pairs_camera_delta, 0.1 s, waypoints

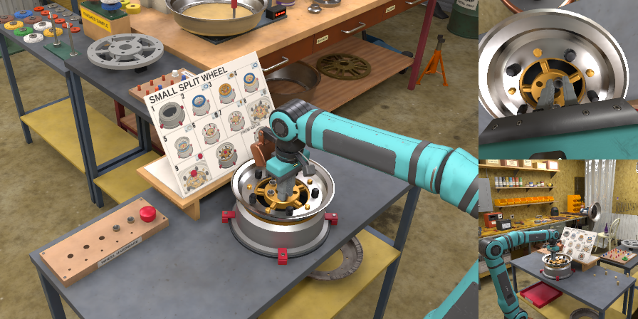R 119 87 1344, -2 80 60, -74 40 -55, 18. Base. Camera 986, 2 -80 -60

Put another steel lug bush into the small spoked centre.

position x=+0 y=+8 z=+6 rotation rx=+0.1 ry=-0.2 rz=-0.1 grip=-10 | base forward=+0 left=+0 turn_left=+0.0
